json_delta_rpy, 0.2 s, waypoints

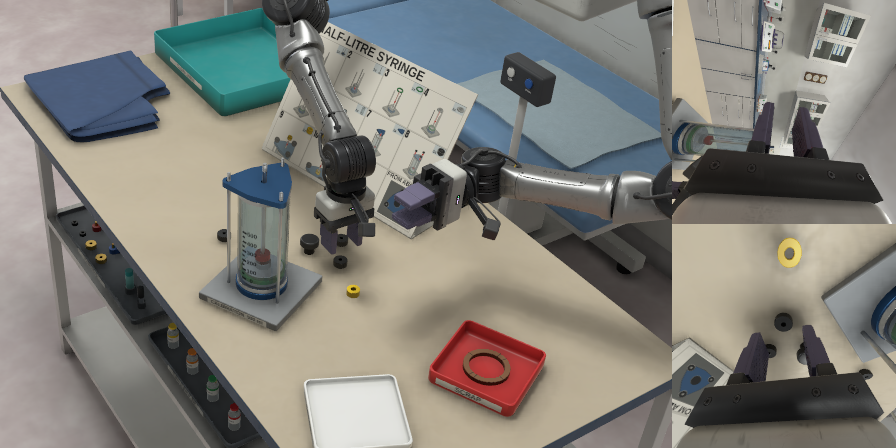R 409 -38 62, 0 0 -100, 99 -15 0, 44. L 456 152 260, 100 -1 0, 0 0 100, 26. Base. Camera 1433 1038 1191, -55 -59 -59, -76 65 6

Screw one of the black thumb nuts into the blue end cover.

{"right": {"position": {"x": -0.1, "y": 0.1, "z": -2.3}}, "left": {"position": {"x": -0.1, "y": 0.0, "z": -0.1}}, "base": {"forward": 0.0, "left": 0.1, "turn_left": 0.0}}
